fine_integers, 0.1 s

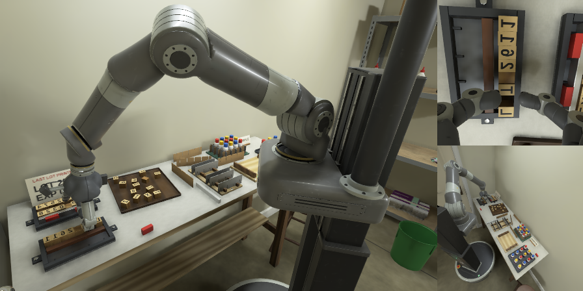R 675 153 41, 12 4 -99, 76 -65 6, 23, tips 0 -24 157, 30 124 157, 0 22 160, -30 125 157. Base. Camera 186 667 571, 15 -91 -39, -98 -18 6
67451,15348,4111,28393,13068,1934,2288,0,-2437,15745,3034,12406,15733,0,2181,16012,-3034,12489,15674,0,0,0

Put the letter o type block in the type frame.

67790,13929,4796,28941,11809,2205,2170,0,-2415,15753,3034,12380,15749,0,2081,16012,-3034,12452,15722,22,0,1
